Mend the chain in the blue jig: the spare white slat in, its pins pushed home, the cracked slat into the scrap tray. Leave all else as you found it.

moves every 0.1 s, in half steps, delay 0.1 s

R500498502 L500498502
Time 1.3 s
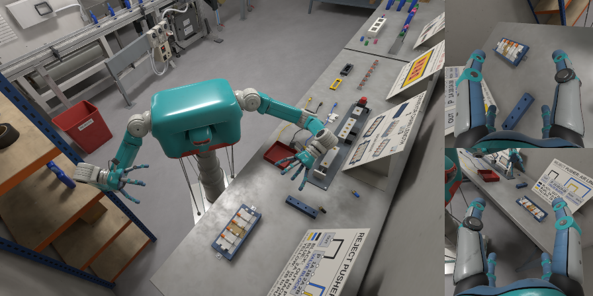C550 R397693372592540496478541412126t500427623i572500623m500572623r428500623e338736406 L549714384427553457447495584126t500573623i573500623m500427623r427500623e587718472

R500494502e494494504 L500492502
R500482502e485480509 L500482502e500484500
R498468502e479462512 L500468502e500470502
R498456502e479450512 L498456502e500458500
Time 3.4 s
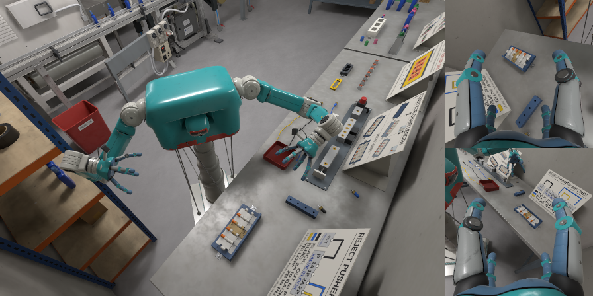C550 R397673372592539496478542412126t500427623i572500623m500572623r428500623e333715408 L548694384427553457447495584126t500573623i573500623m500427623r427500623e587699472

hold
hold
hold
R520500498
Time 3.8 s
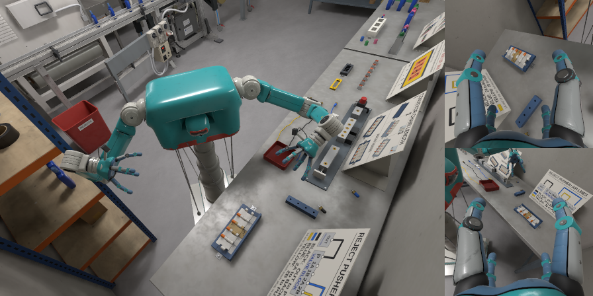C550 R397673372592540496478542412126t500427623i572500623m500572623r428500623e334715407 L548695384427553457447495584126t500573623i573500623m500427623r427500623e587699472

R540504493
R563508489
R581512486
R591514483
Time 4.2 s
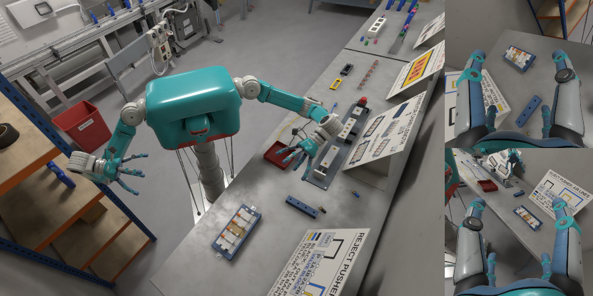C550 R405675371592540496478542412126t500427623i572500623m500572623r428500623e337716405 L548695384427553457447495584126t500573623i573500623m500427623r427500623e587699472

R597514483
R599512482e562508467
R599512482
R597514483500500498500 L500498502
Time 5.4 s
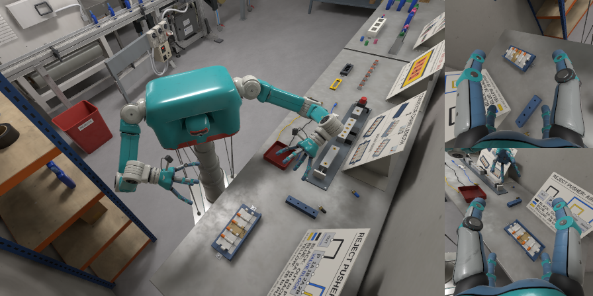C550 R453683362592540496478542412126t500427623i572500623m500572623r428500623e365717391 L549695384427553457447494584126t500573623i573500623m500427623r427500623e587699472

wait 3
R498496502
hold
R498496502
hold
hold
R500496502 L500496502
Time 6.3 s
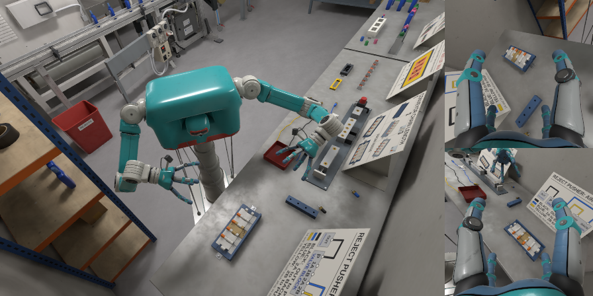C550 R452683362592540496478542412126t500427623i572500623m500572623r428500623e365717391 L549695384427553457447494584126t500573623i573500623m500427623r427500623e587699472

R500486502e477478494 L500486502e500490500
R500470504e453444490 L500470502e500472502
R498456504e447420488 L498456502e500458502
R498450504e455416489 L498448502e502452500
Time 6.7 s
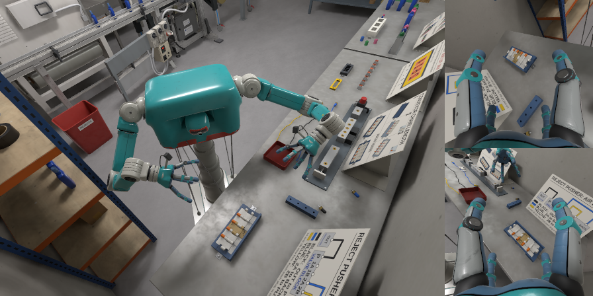C550 R453679362592540496478542412126t500427623i572500623m500572623r428500623e360711390 L549690384427553457447494584126t500573623i573500623m500427623r427500623e587696472

R500450502e463420491 L500448502e502454498
R500454500500498500500e469426494 L500454500e500456500
R500468500e472436502 L500468500e498462504
R500486502e476458502 L500486502
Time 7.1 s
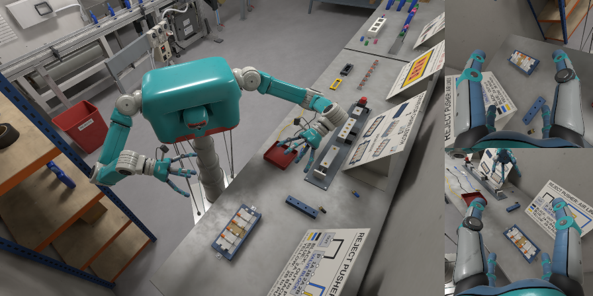C550 R452669362592540497478542412126t500427623i572500623m500572623r428500623e352693388 L548680384427553457447495584126t500573623i573500623m500427623r427500623e587685472

hold
hold
hold
hold
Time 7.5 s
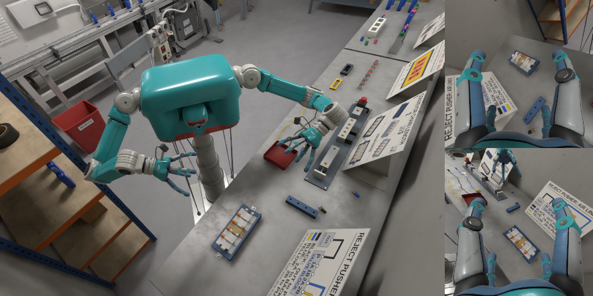C550 R453668362592540497479542412126t500427623i572500623m500572623r428500623e349688388 L549680384427553457447494584126t500573623i573500623m500427623r427500623e587683472

hold
Ri504500498r496500498
R500496502i512500494r488500494
Ri512500494r488500494
Ri518500488r482500488
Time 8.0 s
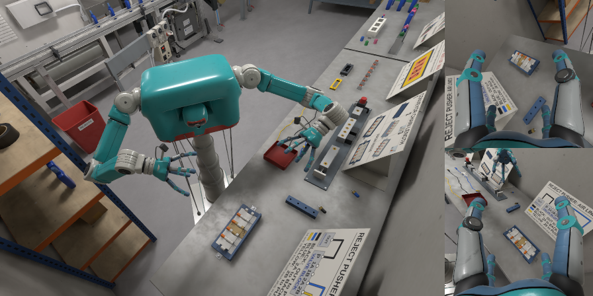C550 R453668362592540497479542412126t500427623i579500620m500572623r421500620e349688388 L549680384427553457447494584126t500573623i573500623m500427623r427500623e587683472

Ri515500489r485500489
hold
hold
Ri502500499r498500499
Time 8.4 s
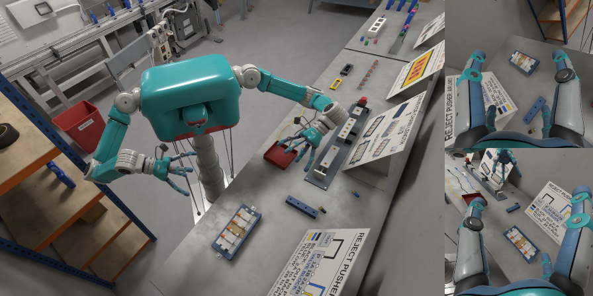C550 R453668362592540497479542412126t500427623i594500610m500572623r406500610e349688388 L549680384427553457447495584126t500573623i573500623m500427623r427500623e587683472

Ri501500499r499500499
Li504500498r496500498
Li511500494r489500494
Ri502500498r498500498 Li516500491r484500491
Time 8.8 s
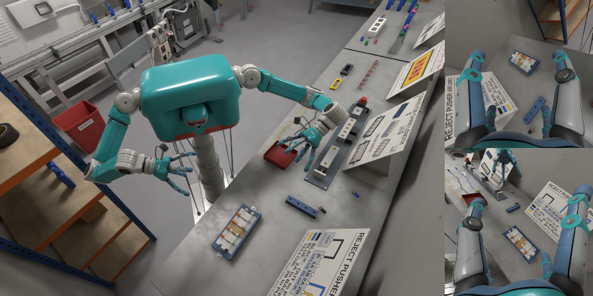C550 R453668362592540497479542412126t500427623i594500610m500572623r406500610e349688388 L549680384427553457447495584126t500573623i574500622m500427623r426500622e587683472

Li519500488r481500488
Ri503500497r497500497
Ri503500497r497500497 Li509500493r491500493
Ri503500497r497500497
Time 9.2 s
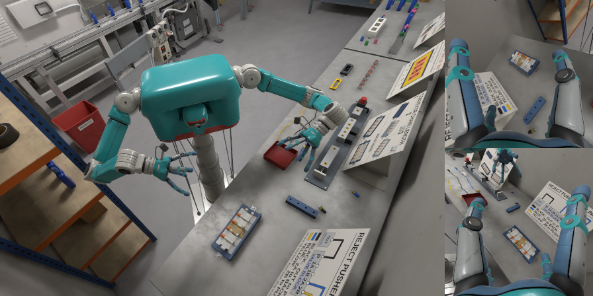C550 R453668362592540497479542412126t500427623i594500611m500572623r406500611e349688388 L549680384427553457447495584126t500573623i593500611m500427623r407500611e587683472

hold
R500500502500500502500t500504500i503500497m500496500r497500497 L500498502500500498500t500496500m500504500
R508516497497502512500t500512500m500488500 L498506504503496488500t500488500m500512500
R519534493496506524500t500512500 L498516504506492473500m500512500
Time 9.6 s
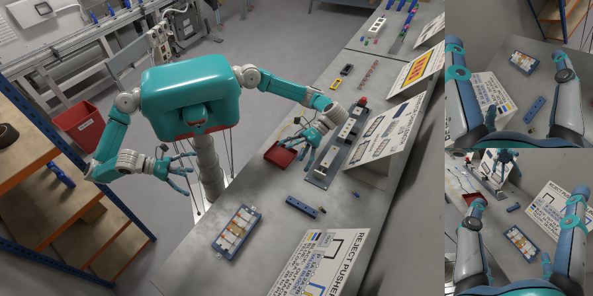C550 R453669362591541496478542412126t500430623i594500611m500570624r406500611e349688387 L549680384428554457446495584126t500571623i596500609m500430623r404500609e587683472

R533556489493510539500t500510500m500490500 L496528506509486459500t500490500m500511500
R543574487490514549500t500507500i503500497m500490500r497500497 L496536506512482447500t500493500m500511500
R549584484488516555500t500506500m500489500 L494540506514478441500t500494500m500511500
R551590482488518557500t500505500m500489500 L494542506514474441500t500495500m500511500
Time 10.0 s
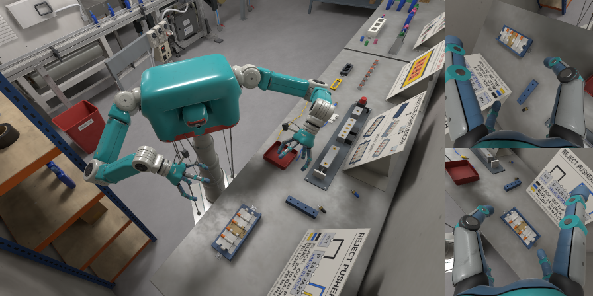C550 R460684359574566486460526412100t500443624i593500611m500556624r407500611e356681381 L548688385455578457438507578100t500558623i596500609m500444624r404500609e590675473

R553594482488520559500t500506500m500489500 L494544506512472441500t500494500m500511500
R555596484488520555500t500506500m500489500 L497546508508472443500t500493500m500511500
R557598482491516539500t500507500m500489500 L497558508505470458500t500492500m500512500
R555600480498512522500t500508500m500488500e585526512 L495570510502470474500t500492500m500512500
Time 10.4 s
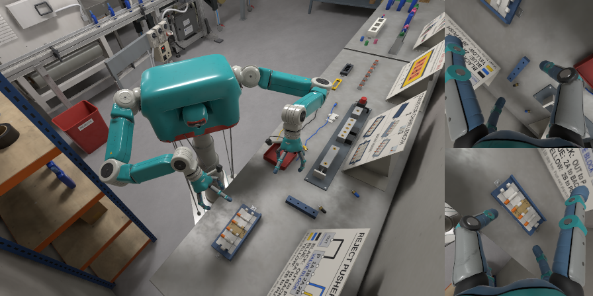C550 R471705355538588471443498418080t500450624i593500611m500544624r407500611e378675375 L549699387501592461430529566080t500550623i596500609m500457624r404500609e591668465

R551596480511508515500t500508500m500488500e578530518 L497564510499478490500t500492500m500512500
R549590482521504514500t500507500m500487500e580520520 L499550508498488498500t500493500m500506500
R539568487521502512500t500511499m500487499 L500530506500494502500t500489500m500506500
R525544490517500511500t500512499m500487499 L498512504t500488500
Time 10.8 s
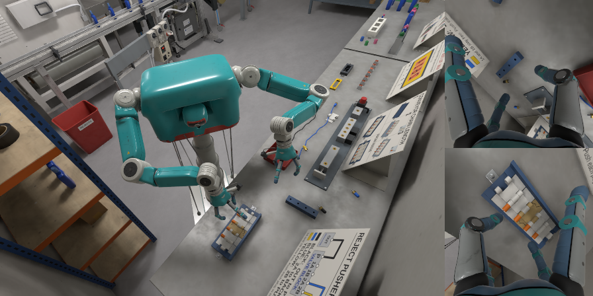C550 R482726351525594478439497421058t500459624i593500611m500530624r407500611e397679379 L549713389514592463424534555059t500541624i596500609m500468624r404500609e588675462

R512520495510500505500t500512500m500487500 L498500502t500496499m500508498
R504506500504500502500t500512500m500495500 Lt500487496i498500502m500521492r502500502
Rt500511500m500495500 Lt500496499i501500500m500504499r499500500
R500498502t500512500 Lt500488497i497500502m500510496r503500502
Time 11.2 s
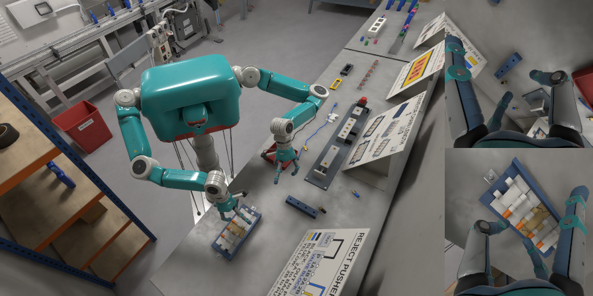C550 R484731350521597484439500421032t500474623i593500611m500519624r407500611e405679381 L548714389513592463423533555035t500529622i595500609m500480620r405500609e588676463

Rt500503499i503500497m500492497r497500497 Lt500502502i501500499m500488504r499500499
Rt500512494i501500499m500478489r499500499 Lm500490503
Rt500502499i503500497m500497499r497500497 Li502500498r498500498
Rt500511496i502500498m500489494r498500498
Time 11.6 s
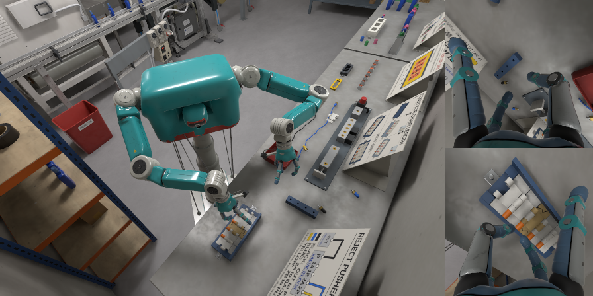C550 R484731350521596484439500421008t500485620i592500612m500506619r408500612e405679381 L549714389513592463423533555040t500528623i593500611m500474623r407500611e588675463

Rt500496503i504500496m500511505r496500496
Rt500499501m500502501 L500494502i502500498r498500498
Rt500496503m500510505 Li502500498r498500498
L498496502
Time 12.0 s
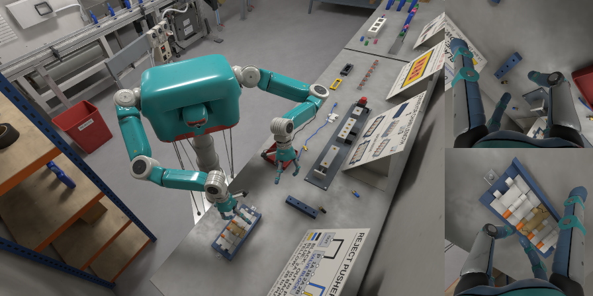C550 R484731350521596484439500421011t500485622i592500612m500510620r408500612e405679381 L549713389513592463423533555044t500529623i592500612m500471623r408500612e588675463

Li504500496r498500498
Rm500503501 Lr498500498
R500508498502502504500
R499524492505504508500 Lr497500497
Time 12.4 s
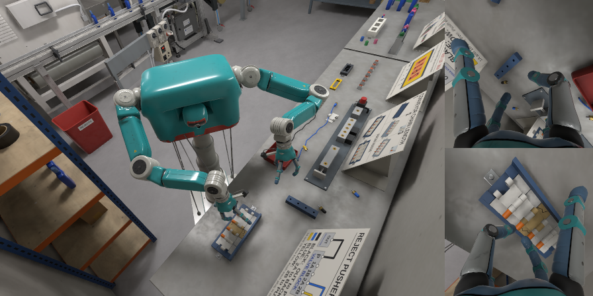C550 R484731350521597484439500421017t500484623i592500612m500515623r408500612e405679381 L548713389513592463423533555044t500529623i592500612m500471623r410500614e588675463

R501534490507504510500
R501536492507504510500
R500530494503504508500
R500518498
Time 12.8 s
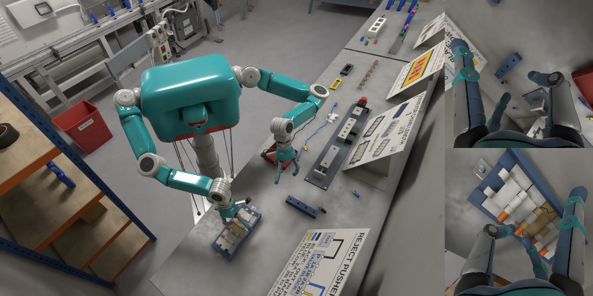C550 R484739348513598488436499423018t500484623i592500612m500516623r408500612e411679384 L548713389513592463423533555044t500529623i592500612m500471623r410500614e588675462

R500510500500500500500
R498506502
hold
hold
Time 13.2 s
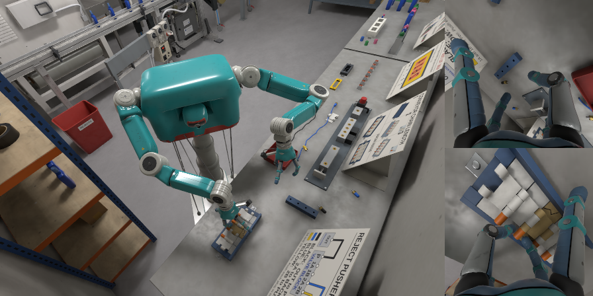C550 R484742347513598488436499423017t500485623i592500612m500515623r408500612e413680385 L548713389513592463423533555044t500529623i592500612m500471623r410500614e588675462

R500500500
hold
Rt500499501
R500498502t500504501m500496501
R500496502m500496500
R498496500t500505500m500495500
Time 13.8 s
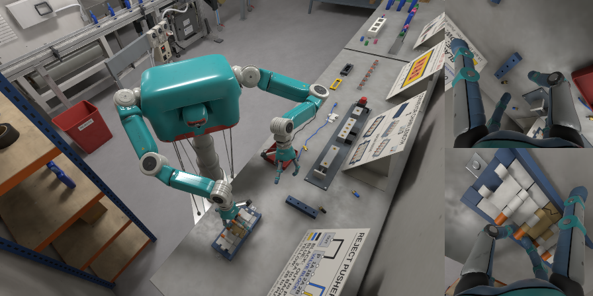C550 R484742347513598488436499423016t500485623i592500612m500515623r408500612e413680385 L548713389513592463423533555044t500529623i592500612m500471623r410500614e588675463

Rt500506500m500494500
Rt500502499m500497499
Ri503500498m500497498r497500498
Rt500502498i502500498m500496497r498500498
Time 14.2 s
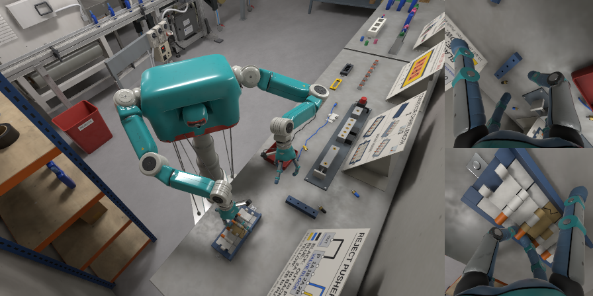C550 R484741347513598488436499423009t500489624i592500612m500512624r408500612e413680385 L548713389513592463423533555044t500529623i592500612m500471623r410500614e588675463

Ri501500499m500497498r499500499
R498498504
R495498508i497500502r503500502
R489498511
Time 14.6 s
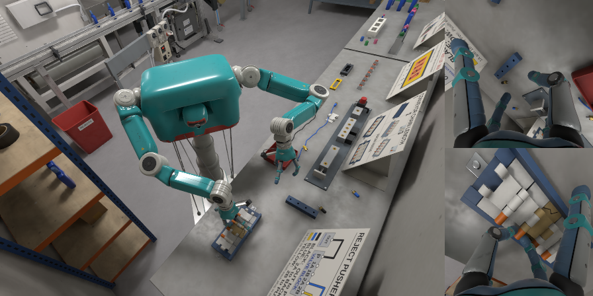C550 R484742347513598488436499423009t500489623i593500611m500512623r407500611e412680385 L548713389513592463423533555044t500529623i592500612m500471623r410500614e588675463

R485498513
R483500515
R485500513
R489502511
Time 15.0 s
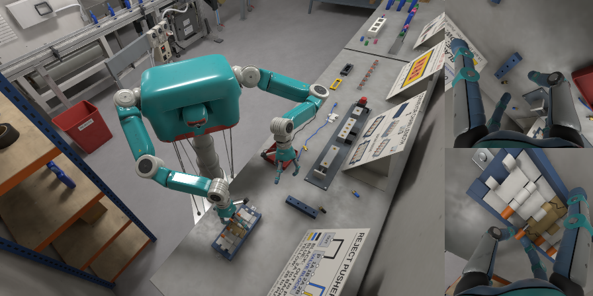C550 R481742350513598488436499423009t500489623i590500613m500512623r410500613e408682384 L548713389513592463423533555044t500529623i592500612m500471623r410500614e588675463

R493502509 L500498502
hold
R498500502
hold
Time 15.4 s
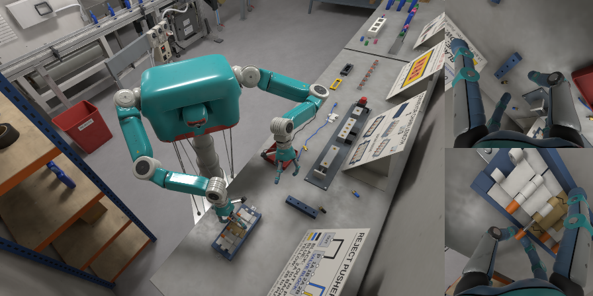C550 R479742351513598488436499423010t500489623i590500613m500512623r410500613e405683383 L548713389513592463423533555044t500529623i592500612m500471623r410500614e588675463

hold
hold
R494496506t500503498i499500501m500495497r501500501
R491496511t500504498i498500502m500494497r502500502
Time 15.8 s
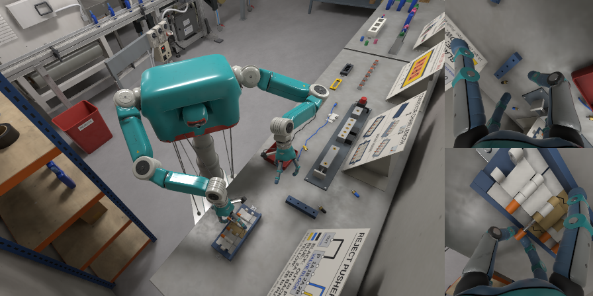C550 R479742351512598488436499423010t500489623i590500613m500512623r410500613e405683383 L548713389513592463423533555044t500529623i592500612m500471623r410500614e588675463

R483494515i497500502r503500502
R479492518i497500502m500495498r503500502
R480486526498500498500i497500502r503500502e466514499
R486478531496500494500
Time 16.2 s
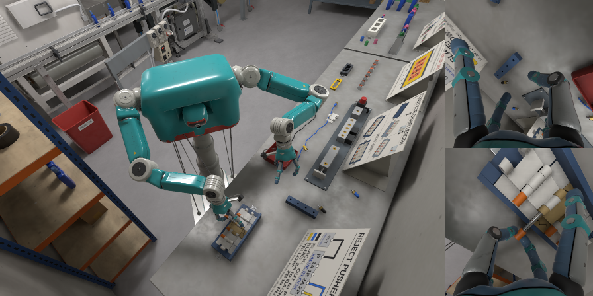C550 R476742354512598488436499423009t500489623i588500615m500512623r412500615e401684382 L548713389513592463423533555044t500529623i592500612m500471623r410500614e588675463

R507478544496500494500
R532484554498500496500
R549492558
R550500552500500502500
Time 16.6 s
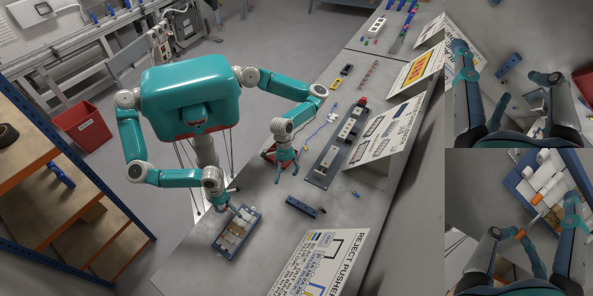C550 R477739363516598485436499423009t500489623i586500616m500512623r414500616e398686382 L548713389513592463423533555044t500529623i592500612m500471623r410500614e588675463

R538510531502500504500
R527516510504500506500
R516512501504500504500
R508504501502500502500
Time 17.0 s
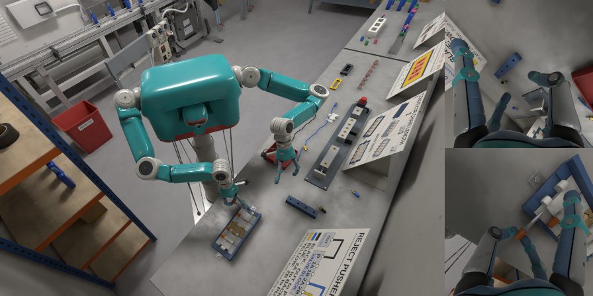C550 R486741370513598487436498423009t500489623i586500616m500512623r414500616e407686386 L548713389513592463423533555044t500529623i592500612m500471623r410500614e588675463

R502500502
hold
hold
R500500500
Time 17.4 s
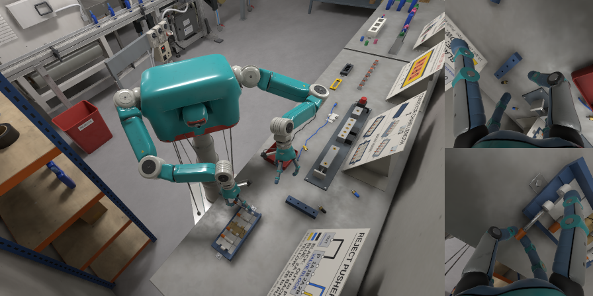C550 R487742370512599488436499423009t500489623i586500616m500512623r414500616e409686386 L548713389513592463423533555044t500529623i592500612m500471623r410500614e588675463

R502500498
R504500498
R506498496
R508498495
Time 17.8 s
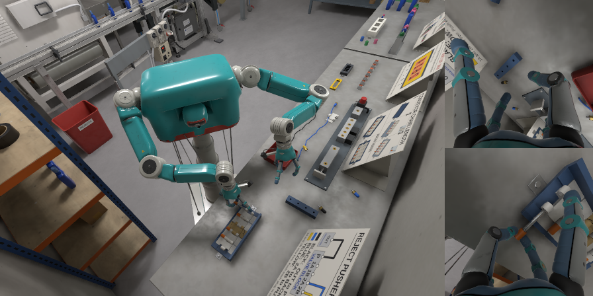C550 R488742369512599488436499423009t500489623i586500616m500512623r414500616e410686387 L548713389513592463423533555044t500529623i592500612m500471623r410500614e588675463

R508496495
hold
hold
hold
R504498498
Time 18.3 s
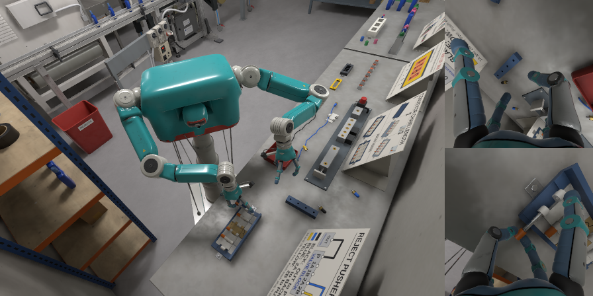C550 R489742368512599488436499423009t500489623i586500616m500512623r414500616e411685387 L548713389513592463423533555044t500529623i592500612m500471623r410500614e588675463

R508498493
R510496493
R510494493
R508494495
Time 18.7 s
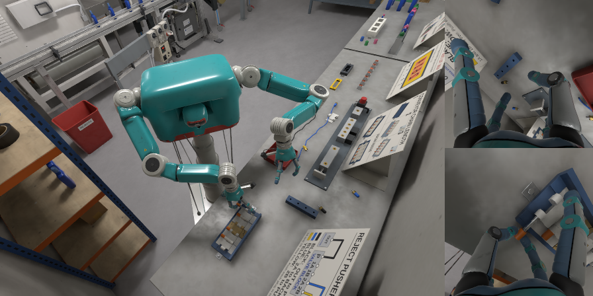C550 R490742367512599488436499423009t500489623i586500616m500512623r414500616e413684388 L549713389513592463423533555044t500529623i592500612m500471623r410500614e588675463

R506496498
hold
hold
R500496500
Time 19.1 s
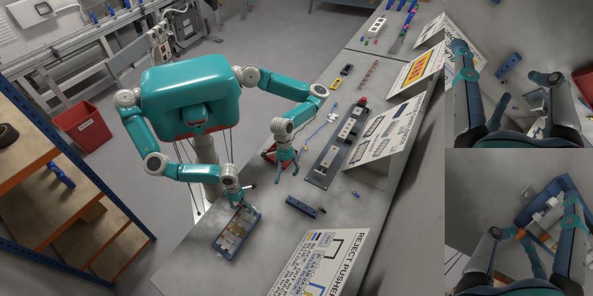C550 R492742366512599488436499423009t500489623i586500616m500512623r414500616e415683388 L549713389513592463423533555044t500529623i592500612m500471623r410500614e588675463

hold
Rt500502499m500495498
Rt500501499m500498499
Rt500499500m500501500
